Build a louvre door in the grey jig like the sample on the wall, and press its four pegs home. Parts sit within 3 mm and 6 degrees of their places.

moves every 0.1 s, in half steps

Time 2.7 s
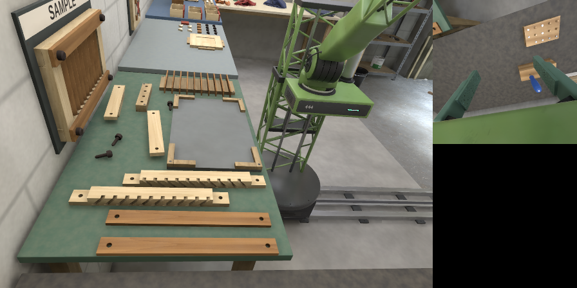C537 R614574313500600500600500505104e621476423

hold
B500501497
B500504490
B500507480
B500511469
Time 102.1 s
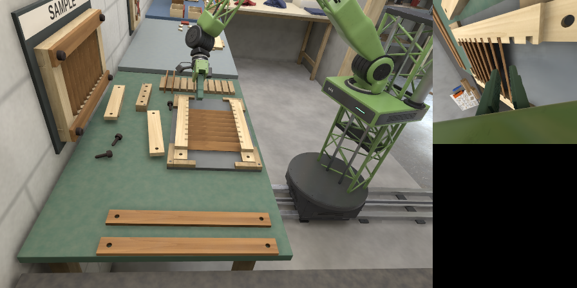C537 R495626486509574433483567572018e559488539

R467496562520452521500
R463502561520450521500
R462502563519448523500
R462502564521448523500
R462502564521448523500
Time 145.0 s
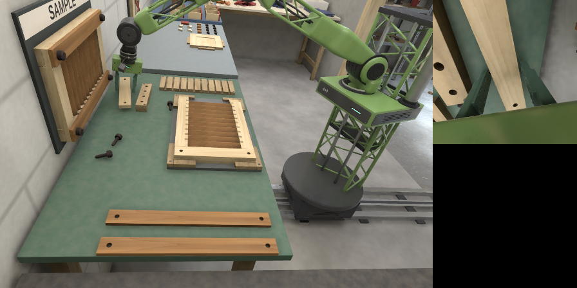C537 R416639516485599496404484475056e528526534

R499500502500500500460
R500500500500500500460
R500500500500500500490
R500500500500500500490
R500500500500500500490
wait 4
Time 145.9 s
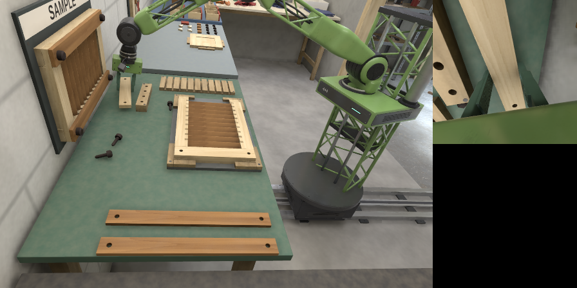C537 R416639516485599496404484475045e528526535

R500476500
R504450500500498500500
R527432496503486499500
R555434492503474497500
R585456486503460497500
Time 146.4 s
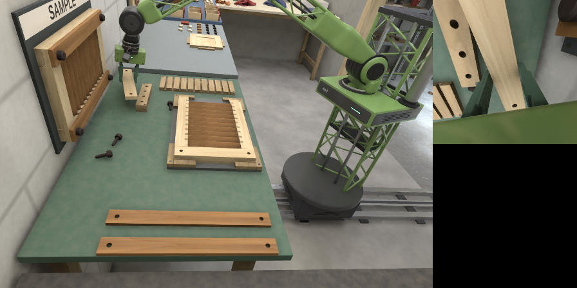C537 R422627515486599496407485466045e534515534

R607480486504450495500
R616496483506444496500
R618496484506444496500
R617494486505444493500
R615496485505444493500
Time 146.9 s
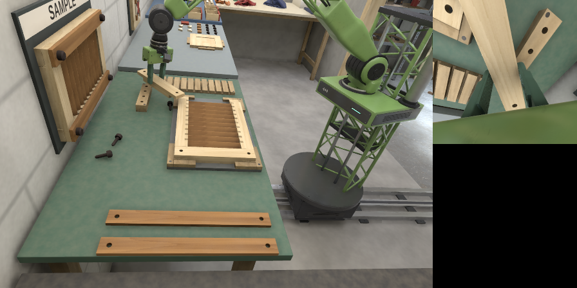C537 R452624511491599495435490424045e549493532

R616496483507444494500
R618494484507444494500
R617494486507444494500
R615498485505444493500
R609502485505448493500
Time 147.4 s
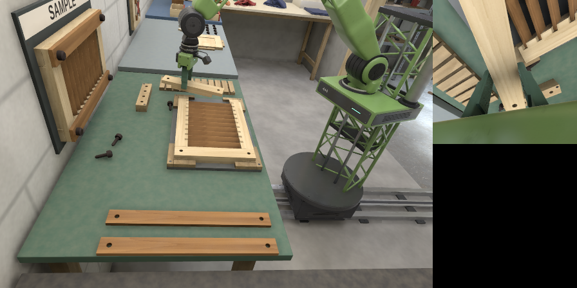C537 R483623507497600498482497402045e563477528

R597510489504454495500
R566526491503470497500
R529540496503486499500
R507530498501494498500
R503510499
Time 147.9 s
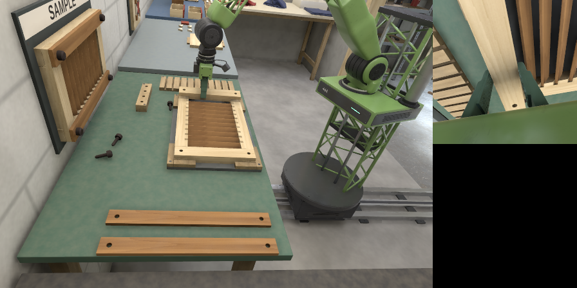C537 R498630505500600500507500400045e566475525

hold
R500500500
R500500500
R500508500
R499516502
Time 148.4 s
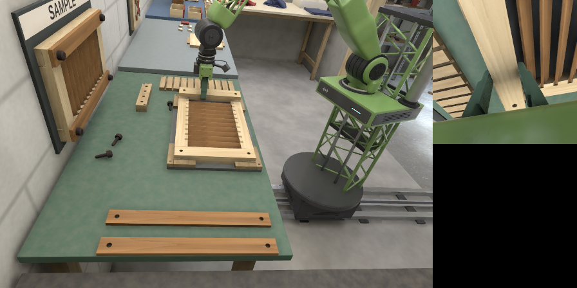C537 R498631505500600500507500400045e566476524

R501518503
R500514500
R498508499
R496504499501500498500
R499500497
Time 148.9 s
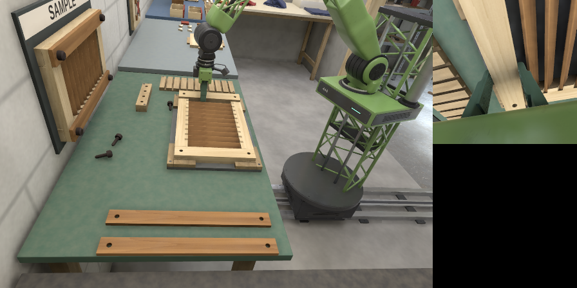C537 R498634505500600500507500400045e564478524

R500500496
R501504496
R501510498
R500512500
R501512503
